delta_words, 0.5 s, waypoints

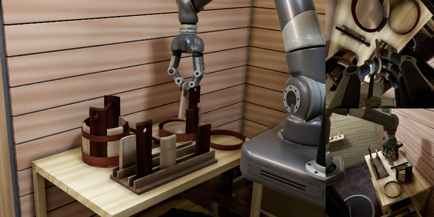R 91 388 1459, -1 99 -15, 96 -4 -29, 2, tips 0 -12 175, 30 8 177, 0 13 179, -30 8 177. Base. Camera 630, 1 31 95, 100 -2 0

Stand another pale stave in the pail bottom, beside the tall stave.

R left 4 up 26 away 64 tipaway 4 ccw 33 close 2t500527486i500488494m500481492r500488494 B501500500
